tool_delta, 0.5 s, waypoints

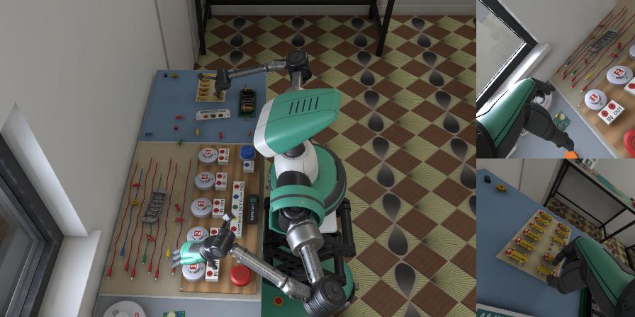R -148 1525 1689, -14 99 0, 6 1 100, 10, tips 15 29 124, 15 64 125, 7 44 75, -10 40 66, -22 39 60. L -177 1318 688, 0 100 0, 95 0 -31, 96, tips 15 12 123, 21 -106 124, 4 -106 125, -13 -107 122, -28 -104 102. Base. Camera 1563, -3 77 64, 100 4 0

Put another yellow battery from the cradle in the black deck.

R497500521t501500500i500500500m500500500r500500499l500500500 L500500500 B500500500
